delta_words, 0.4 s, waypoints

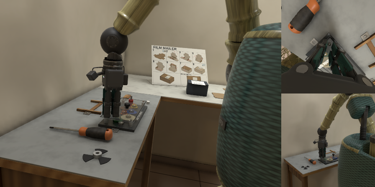R -81 242 668, 0 100 0, -33 0 94, 15. Base. Camera 293, 2 25 97, 100 -9 0

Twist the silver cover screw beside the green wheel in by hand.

R left 9 away 9 ccw 49 close 1 B500500500
